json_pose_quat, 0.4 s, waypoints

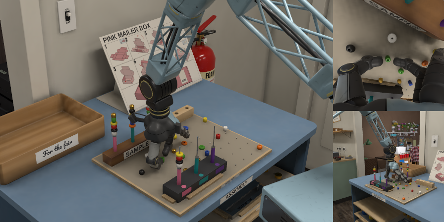R 696 184 24, 8 -10 -99, 61 -78 13, 24, tips 0 -26 158, 30 121 161, 0 22 159, -30 124 158. Camera -453 796 919, 77 -42 -49, -47 -88 1
{"arm": {"position": [0.696, 0.184, 0.024], "rotation": [0.061, 0.944, 0.325, 0.020], "gripper": 0.024, "thumb": [0.000, -0.026, 0.158], "index": [0.030, 0.121, 0.161], "middle": [0.000, 0.022, 0.159], "ring": [-0.030, 0.124, 0.158]}}

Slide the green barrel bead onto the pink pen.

{"arm": {"position": [0.696, 0.184, 0.017], "rotation": [0.061, 0.944, 0.325, 0.021], "gripper": 0.022, "thumb": [0.000, -0.024, 0.158], "index": [0.030, 0.123, 0.159], "middle": [0.000, 0.022, 0.160], "ring": [-0.030, 0.125, 0.157]}}
